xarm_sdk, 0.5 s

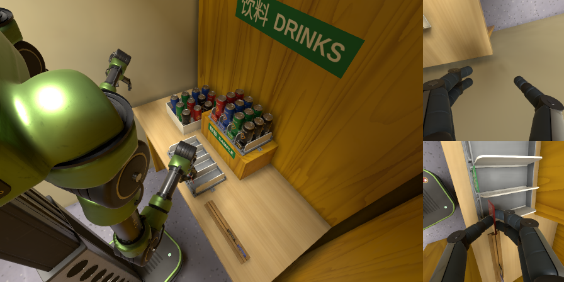R 396 -105 123, 40 -7 -92, 87 -28 40, 0, tips 0 -7 144, 12 8 146, -12 7 147. L 516 601 212, 19 18 -97, -82 58 -5, 72, tips 0 45 146, 12 -44 146, -12 -44 147. Base. Camera 45 -471 1010, 52 38 -77, 65 -76 6
right.set_servo_cartesian([396.3, -105.4, 123.4, 156.5, -3.1, 73.5])
right.set_gripper_position(0)
right.move_thumb(0.0, -7.3, 144.3)
right.move_index(11.5, 7.5, 146.1)
right.move_middle(-11.5, 7.1, 146.7)
left.set_servo_cartesian([515.6, 601.0, 212.0, -177.0, 14.8, -124.4])
left.set_gripper_position(488)
left.move_thumb(0.0, 45.4, 145.7)
left.move_index(11.5, -44.2, 146.4)
left.move_middle(-11.5, -44.2, 146.6)
base.move(0.0, 0.0, 0.0)

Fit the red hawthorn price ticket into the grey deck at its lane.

right.set_servo_cartesian([440.6, 54.2, 118.3, 163.8, -0.5, 73.2])
right.move_thumb(0.0, 7.2, 136.7)
right.move_index(11.5, -5.3, 140.3)
right.move_middle(-11.5, -6.4, 140.6)
left.set_servo_cartesian([515.5, 601.5, 211.6, -177.0, 14.8, -124.4])
left.set_gripper_position(489)
left.move_thumb(0.0, 45.2, 145.5)
left.move_index(11.5, -44.2, 146.3)
left.move_middle(-11.5, -44.1, 146.3)
base.move(-0.2, 0.0, 0.0)
